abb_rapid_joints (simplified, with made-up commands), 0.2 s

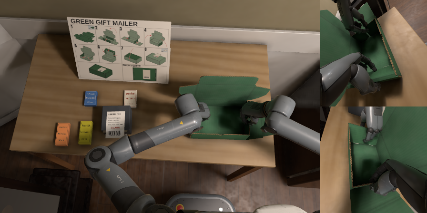R joints 38 62 -55 118 65 -63 13, 489 -137 55, -23 -13 -96, 64 73 -25, 0, tips 15 40 123, 24 50 122, 6 45 64, -14 42 56. L joints 43 53 -60 115 61 -65 -6, 498 86 48, -1 27 -96, -32 91 26, 21, tips 17 -20 124, 26 -71 124, 6 -44 75, -13 -40 66. Torso joints 660. Base. Camera 124 204 1213, 35 2 -94, 3 -100 -2
T_ROB_R: MoveAbsJ [38.4,61.9,-55.3,118.5,65.2,-62.6,13.4], v10, fine, tool0;
T_ROB_R: g_MoveTo 0.0;
T_ROB_R: Set_thumb [15.2,39.5,122.7];
T_ROB_R: Set_index [23.8,49.8,122.1];
T_ROB_R: Set_middle [5.6,44.7,63.7];
T_ROB_R: Set_ring [-13.5,42.3,55.6];
T_ROB_L: MoveAbsJ [43.4,52.5,-60.2,115.3,60.5,-65.2,-5.8], v10, fine, tool0;
T_ROB_L: g_MoveTo 21.1;
T_ROB_L: Set_thumb [16.5,-20.0,123.7];
T_ROB_L: Set_index [25.8,-71.4,124.2];
T_ROB_L: Set_middle [5.6,-43.7,75.1];
T_ROB_L: Set_ring [-13.1,-40.3,66.2];
Set_torso [659.9];
Set_base [0.0,0.0,0.0];

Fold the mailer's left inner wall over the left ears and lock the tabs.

T_ROB_R: MoveAbsJ [38.3,61.4,-55.8,117.4,65.5,-62.6,12.8], v30, fine, tool0;
T_ROB_R: Set_thumb [23.8,57.7,115.6];
T_ROB_R: Set_index [22.9,39.0,117.6];
T_ROB_R: Set_middle [5.6,44.8,63.7];
T_ROB_R: Set_ring [-13.4,42.1,56.2];
T_ROB_L: MoveAbsJ [44.9,50.2,-62.9,113.4,57.4,-68.0,-4.4], v60, fine, tool0;
T_ROB_L: Set_thumb [17.1,-19.8,123.6];
T_ROB_L: Set_index [25.8,-70.8,124.2];
T_ROB_L: Set_middle [5.6,-43.7,75.2];
T_ROB_L: Set_ring [-13.3,-40.3,65.9];
